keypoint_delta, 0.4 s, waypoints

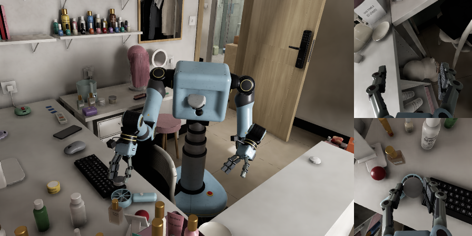R -187 656 815, -17 87 -46, -89 6 45, 47. L 283 718 952, -51 63 -58, -40 43 81, 104. Camera 762, 2 43 90, 100 -5 0

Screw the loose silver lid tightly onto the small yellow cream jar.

R349517526462505514489498522 L500500500500500500500500500
